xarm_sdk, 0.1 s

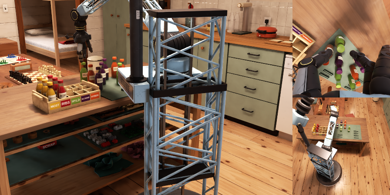R 843 320 997, 7 -3 -100, 93 -36 8, 53, tips 0 -39 176, 30 121 160, 0 37 178, -30 122 159. Base. Camera -1354 562 1464, 90 -28 -33, -30 -96 0
arm.set_servo_cartesian([842.5, 320.1, 997.1, 175.4, 0.0, 68.7])
arm.set_gripper_position(296)
arm.move_thumb(0.0, -39.2, 175.8)
arm.move_index(30.3, 121.0, 160.3)
arm.move_middle(0.0, 37.2, 177.6)
arm.move_ring(-30.3, 122.4, 159.1)
base.move(0.0, 0.0, 0.0)

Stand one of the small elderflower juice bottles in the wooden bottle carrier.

arm.set_servo_cartesian([842.7, 320.3, 974.8, 175.4, 0.0, 68.7])
arm.set_gripper_position(195)
arm.move_thumb(0.0, -28.2, 175.8)
arm.move_index(30.3, 125.5, 156.0)
arm.move_middle(0.0, 26.2, 177.6)
arm.move_ring(-30.3, 124.7, 157.0)
base.move(0.1, 0.0, 0.0)
